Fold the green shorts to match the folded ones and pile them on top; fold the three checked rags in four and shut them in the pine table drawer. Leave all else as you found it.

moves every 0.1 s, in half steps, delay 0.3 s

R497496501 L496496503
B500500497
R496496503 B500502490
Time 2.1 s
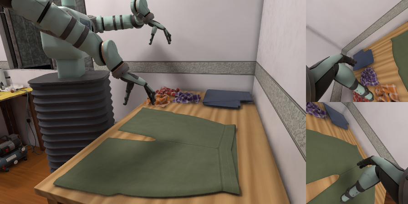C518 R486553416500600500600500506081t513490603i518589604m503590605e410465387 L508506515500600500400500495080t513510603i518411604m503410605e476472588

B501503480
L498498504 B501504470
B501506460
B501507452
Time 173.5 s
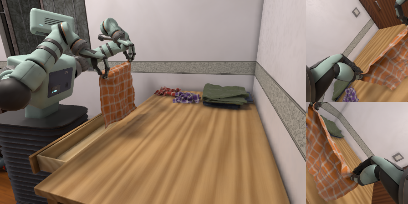C518 R451532436517599498598483489000t514535604i518546606m505543605e400532380 L471524492515599491415517550000t512464605i518459605m503463605e451504580

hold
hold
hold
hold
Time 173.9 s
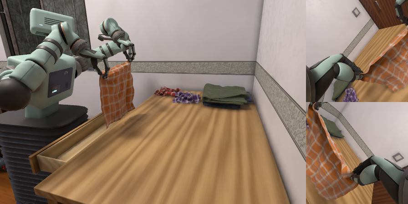C518 R451532436517599498598483489000t514535604i518546606m505543605e400532380 L471524492515599491415517550000t512464605i518459605m503463605e451504580

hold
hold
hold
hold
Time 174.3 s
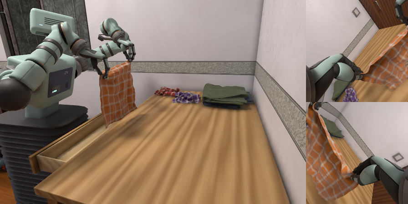C518 R451532436517599498598483489000t514535604i518546606m505543605e400532380 L471524492515599491415517550000t512464605i518459605m503463605e451504580

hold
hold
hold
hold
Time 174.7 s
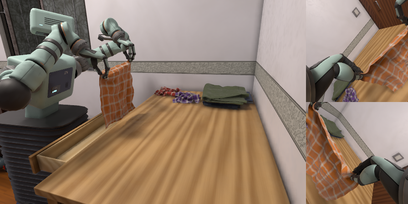C518 R451532436517599498598483489000t514535604i518546606m505543605e400532380 L471524492515599491415517550000t512464605i518459605m503463605e451504580

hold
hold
R488498505499500502500 L487496507501500503500
R475498510500500504500 L475498510504500506500
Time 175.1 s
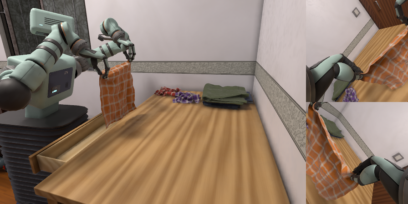C518 R451532436517599498598483489000t514535604i518546606m505543605e400532380 L471524492515599491415517550000t512464605i518459605m503463605e451504580

R464500513502500510500 L463502515505500507500
R456506516502500514500 L458506517506500510500
R459510515502500514500 L461510516507500513500
R467512512502500514500 L469514513507500513500
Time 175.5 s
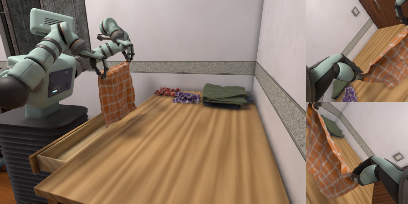C518 R449532437516599498598484489000t514535604i518546606m505543605e399530380 L469524493513599492415515550000t512464605i518459605m503463605e450503580

R478516509502500514500e502500501 L478516509507500513500
R487520507501500512500 L486518506506500510500
R494528504 L494528504
R495536502 L496538503
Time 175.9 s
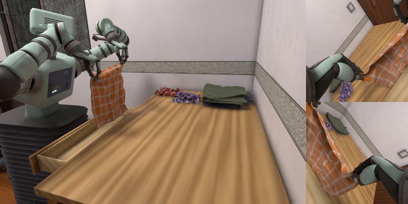C518 R440535440506600499599494489000t514535604i518546606m505543605e395524378 L460527496505600497414506551000t512464605i518459605m503463605e448501582

R495542502 L496542503
R495544502e503548499 L496544503
R497536501e503546499 L496536503
R500526500 L499526502
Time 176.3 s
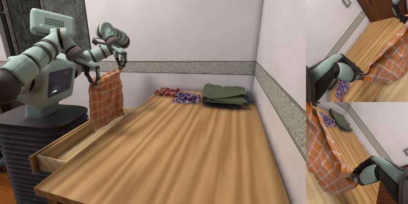C518 R439542441501600500599499489000t514535604i518546606m505543605e395527378 L459534497501600500414501551000t512464605i518459605m503463605e449503582

R505514498 L507516499
R513508496 L515508496
R524504492 L524504492
R533502488 L533502488
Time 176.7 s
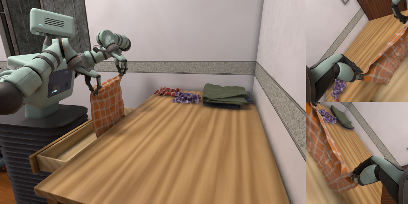C518 R439550441501600500599499489000t514535604i518546606m505543605e395534378 L458542497501600500414501551000t512464605i518459605m503463605e451507582

R541500485 L541502485
R544500484e519540516 L546502485500500500500
R545500482 L546502485
R544502484 L546500485
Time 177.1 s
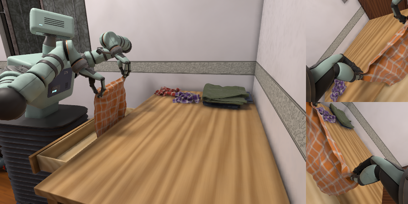C518 R444552439500600500599500489000t514535604i518546606m505543605e396539378 L464544495500600500414500551000t512464605i518459605m503463605e452509581

R541502485 L541502485
R536504487 L538504488
R533506488e517536520 L535506488
R535506488 L535508488
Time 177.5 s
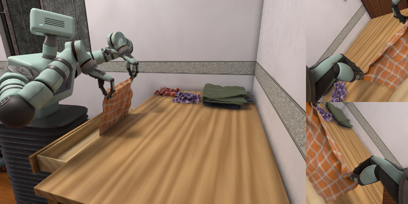C518 R454553435500600500599500489000t514535604i518546606m505543605e400546381 L474545491500600500414500551000t512464605i518459605m503463605e454513577

R535508488 L535510488
R533510488 L534510490
R530512488 L532512489
R530512488 L534512490
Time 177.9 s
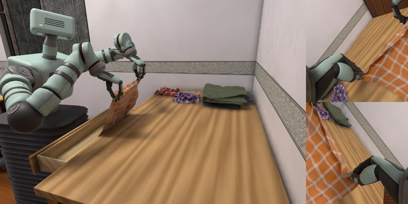C518 R462555432500600500599500489000t514535604i518546606m505543605e403552385 L482547488500600500414500551000t512464605i518459605m503463605e456516573

R532512489e513532527 L535514488
R532512489e514532530 L535516488
R530514488 L532514489
R530514488 L531514491
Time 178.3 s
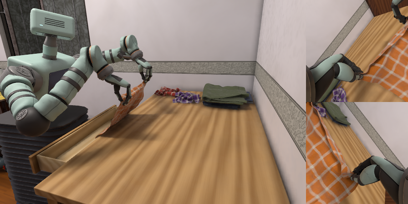C518 R470558429500600500599500489000t514535604i518546606m505543605e405557388 L490549485500600500414500551000t512464605i518459605m503463605e457520570

R530512488 L532516489
R532512489 L532516489
R530514488 L532514489
R530514490 L531514491
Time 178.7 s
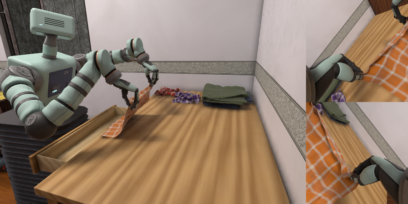C518 R478562427500600500599500489000t514535604i518546606m505543605e407562393 L497553482500600500414500551000t512464605i518459605m503463605e458523565

R530514490 L530516490
R530514490 L530518490
R530516490 L531518491
R530516490e512510520 L530518490
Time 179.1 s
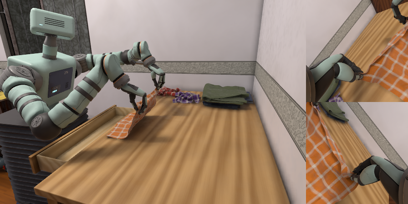C518 R485566424500600500599500489000t514535604i518546606m505543605e409564396 L505557479500600500414500551000t512464605i518459605m503463605e459526560

R530516490 L530518490
R528516489 L530518490
R525514490 L526516493
R520512492 L521514495
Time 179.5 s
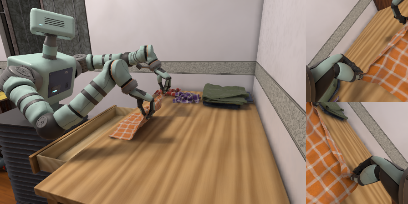C518 R492570421500600500599500489000t514535604i518546606m505543605e411566400 L512562477499600500414499551000t512464605i518459605m503463605e459529555

R513508496 L515510496
R510504498 L510506498
R504500500 L504502500
L499498502
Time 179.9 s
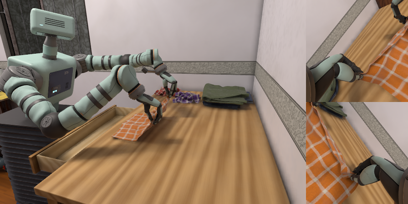C518 R498574419500600500599500489000t514535604i518546606m505543605e413566402 L518566474499600500414499551000t512464605i518459605m503463605e459532549

hold
hold
hold
R492496503500498500500 L489496504499500497500
R485494504 L479496505497500496500
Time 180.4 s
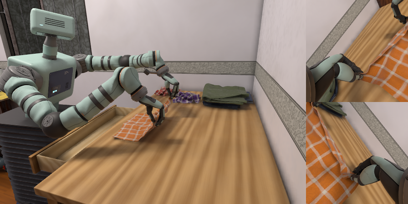C518 R500575419500600500599500489000t514535604i518546606m505543605e414566403 L520567474500600500414500551000t512464605i518459605m503463605e458532548

R477492506 L470498510496500494500
R472492506 L463498511497500492500
R470492505499498497500 L462498510495500493500
R470494505 L462500510495500493500
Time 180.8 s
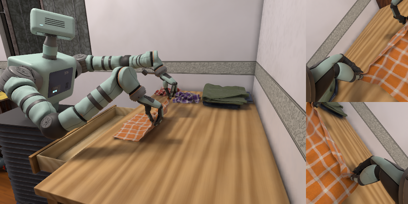C518 R498575419501600500599499490000t514535604i518546606m505543605e413567402 L517567474502600499414502550000t512464605i518459605m503463605e459533550

R472496506 L462502510495502493500
R472494506500498500500 L463502511496502494500
R472496506 L464502509496500494500
R472496506501498498500 L464502509495500493500
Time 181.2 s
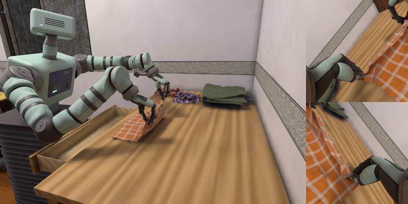C518 R492574420502600500600498491000t514535604i518546606m505543605e409569399 L509568476509599495414510550000t512464605i518459605m503463605e459534559

R472496506 L464504509496500491500
R471496508500498500500 L464504509496500491500
R472498506498498499500 L464504509495500493500
R470498505499498497500 L464506509495500493500
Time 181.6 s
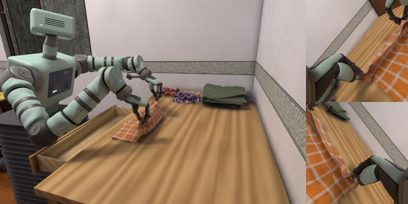C518 R486574421503600500600497492000t514535604i518546606m505543605e406571397 L502569478515598491415517550000t512464605i518459605m503463605e459536566

R467500508501496498500 L463508511496500491500
R467502508 L462510510496500491500
R467506508500498500500e481516497 L462512510496500491500
R467508508500496500500e480518499 L462514510496500491500
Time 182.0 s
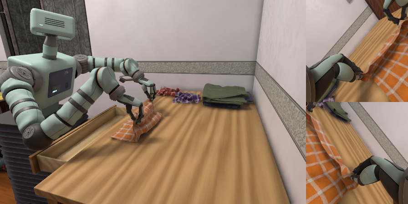C518 R480575423505600500600495494000t514535604i518546606m505543605e402572394 L494571479521597487417525549000t512464605i518459605m503463605e458539570

R467508508500496500500 L463518511496500491500
R470510507499498497500 L464520509496500491500
R475512505499498497500 L470520507496500491500e495522511
R478512504500496500500 L472520506494500490500
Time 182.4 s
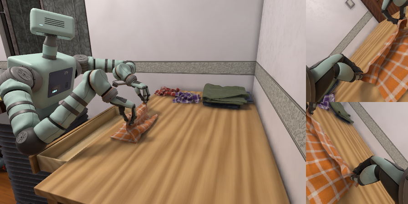C518 R473577424505600500600495496000t514535604i518546606m505543605e397576393 L486574481529594484419533548000t512464605i518459605m503463605e457543574

R483514503500496500500 L479522507494500490500
R490516502 L481524506496500491500
R495520502501496498500 L485524504496500491500
R497524501500496496500 L489524504494500490500
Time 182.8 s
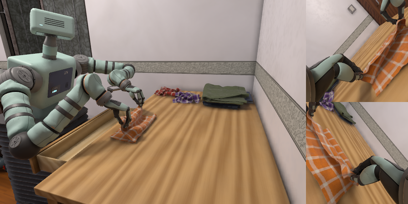C518 R468580425507600500600493499000t514535604i518546606m505543605e391579391 L480579482535591479421541546000t512464605i518459605m504463605e455549577

R501526498500496496500 L492526503494500490500
R501524498499496497500 L495524502496500491500
R503520499499498497500 L496518503496500494500
R503514499 L496512503497500496500
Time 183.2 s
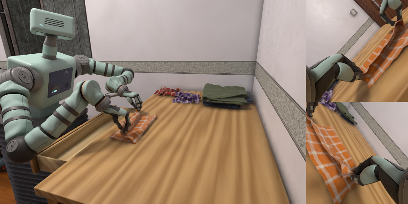C518 R467586425509600500600491501000t514535604i518546606m505543605e387583392 L478585483542588476425548544000t512464605i518459605m504463605e453556578

hold
R497498501500498500500
hold
hold
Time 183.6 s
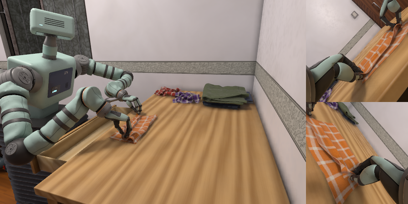C518 R468590425511599500599489503000t514535604i518546606m505543605e384586393 L478589483545585474427552543000t512464604i518459605m504463605e451561579

R500498500
hold
R495498502 L496498503
R489496504 L494498504
R489496504 L494498504e501496503
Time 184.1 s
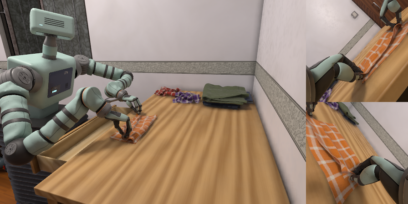C518 R468590425511599500599489503000t514535604i518546606m505543605e384586393 L478589483545585474427552543000t512464604i518459605m504463605e451561579

R489496504e496508507 L494498504e501496503
R488496505e496508507 L494498504e499500502
R491496504e497504501 L493498505t505469482e499502502
R492496503t501521489i498484492m499495496 L494498504t503478488i498514493m501504496e501500503
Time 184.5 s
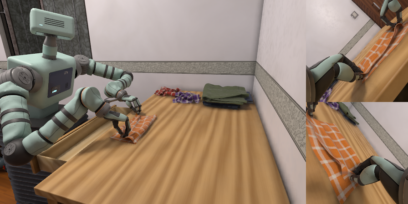C518 R467590425510599500599490503000t514535604i518546606m505543605e383586393 L477589483545585473427552543000t512464604i518459605m504463605e451561579

Rt499508497i499493497m499500499 L495496502t502489496i499506497m500499498
R496496503t498492500i499506499m499510500 Lt500505500i500492501m500489501
Rt498496501i498502500m500505501 L496494503t500503500i500497500m499494500
R497496501t498489501i499507500m500509501 L496494503t500510500i499490500m499488500
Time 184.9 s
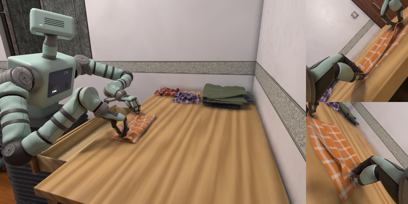C518 R465590426511599500599489503000t515535604i519546606m504543605e382587393 L476589484545585473427552543000t512464604i518459605m504462605e451561580

R495494502t499495500i500503500m500503500 L496494503t500505500i499497499m499494500
Rt500491500i500508500m500507500 L496494500t500507500i500493499m500492500
Rt500489500i500511500m500510500 L496494500t500510500i500491500m500491500
Rt500487500i500513500m500513500 Lt500514500i500486500m500487500
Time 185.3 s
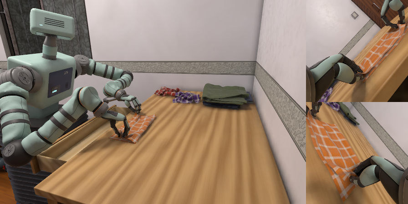C518 R465590426510599500599490503007t513530604i518550605m504550605e382587393 L475589484545585474427552543001t513467604i518453606m504454605e451561580

Rt500491500 Lt500513500i500487500m500488500
Rm500505500 Li500492500
Lt500505500
Lt500505500
